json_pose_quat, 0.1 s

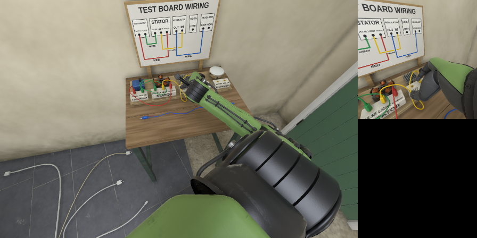R 528 -421 132, 66 5 -75, 24 -96 15, 19, tips 15 24 125, 15 71 126, 6 43 74, -10 41 65. Base. Camera 107 -46 613, 46 -37 -81, -63 -78 0
{"arm": {"position": [0.528, -0.421, 0.132], "rotation": [0.026, 0.925, 0.142, 0.351], "gripper": 0.019, "thumb": [0.015, 0.024, 0.125], "index": [0.015, 0.071, 0.126], "middle": [0.006, 0.043, 0.074], "ring": [-0.010, 0.041, 0.065]}, "base": [0.000, 0.000, 0.000]}

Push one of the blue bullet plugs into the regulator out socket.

{"arm": {"position": [0.530, -0.358, 0.135], "rotation": [0.016, 0.925, 0.232, 0.301], "index": [0.015, 0.071, 0.125], "middle": [0.006, 0.044, 0.074], "ring": [-0.010, 0.040, 0.066]}}
